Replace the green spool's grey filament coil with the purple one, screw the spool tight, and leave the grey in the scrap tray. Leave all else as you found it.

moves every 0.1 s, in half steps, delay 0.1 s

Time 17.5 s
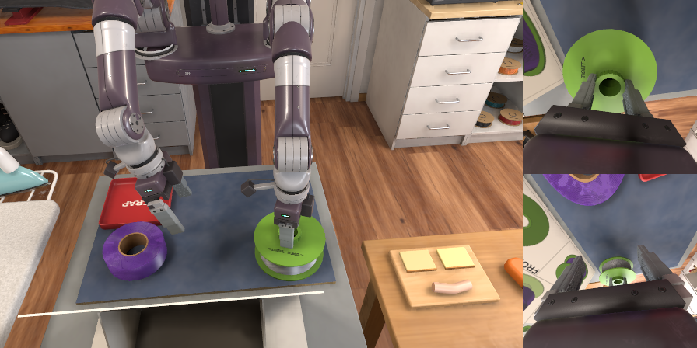C542 R458653388531595500500500600094e432559444 L515671386501600500507500600049e516578445

L500504503499392501500
L500504503499392501500
L500504503499394501500
L500504503499394501500
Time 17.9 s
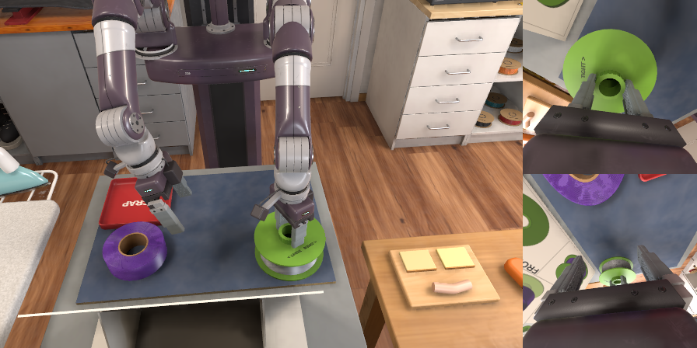C542 R458653388531595500500500600094e432559444 L515671386500600500431500572049e516578445

L500504503500402500500
L500500503500442500500
L500498503500484500519
hold
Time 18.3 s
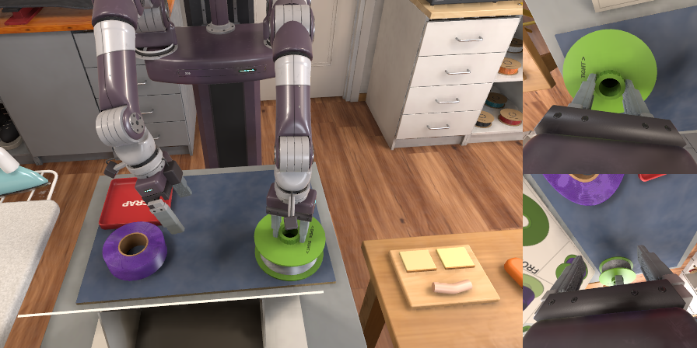C542 R458653388531595500500500600094e432559444 L515671386500600500403500525049e516577446

hold
hold
L500498503500510500500
L500496503500550500500
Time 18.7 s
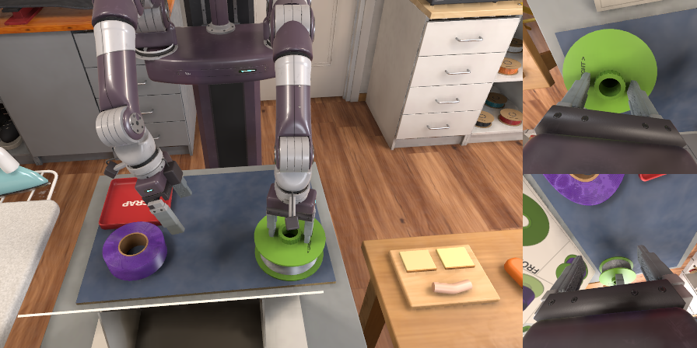C542 R458653388531595500500500600094e432558445 L515671386500600500403500525068e516577446

L500494503500590500500
L500494503499604499500
L499496501499606499500
L499496501500606500500
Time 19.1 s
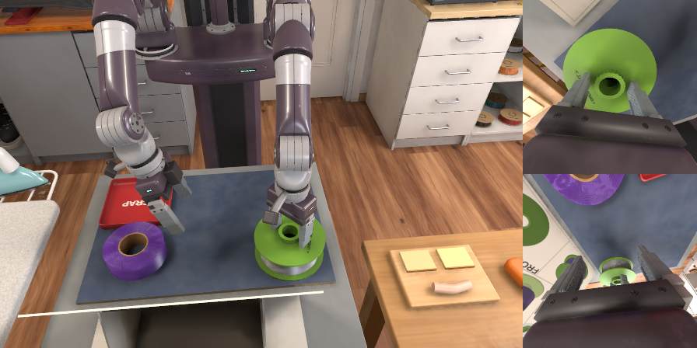C542 R458653388531595500500500600094e432558445 L515670386500600500439501580068e516576446

L500498503500606500500
L501500501500608500500
L500502503501606499500
L500502503501606499500
